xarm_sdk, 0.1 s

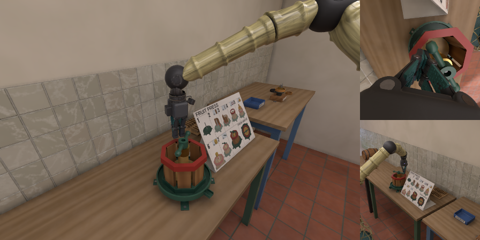R 769 57 214, 0 1 -100, -96 28 0, 0. Base. Camera 301 408 575, 70 -54 -45, -62 -78 -2
arm.set_servo_cartesian([769.0, 57.2, 213.8, 179.9, 0.3, -106.1])
arm.set_gripper_position(0)
base.move(0.0, 0.0, 0.0)

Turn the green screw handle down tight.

arm.set_servo_cartesian([730.7, 20.3, 213.6, 180.0, 0.1, -106.1])
arm.set_gripper_position(2)
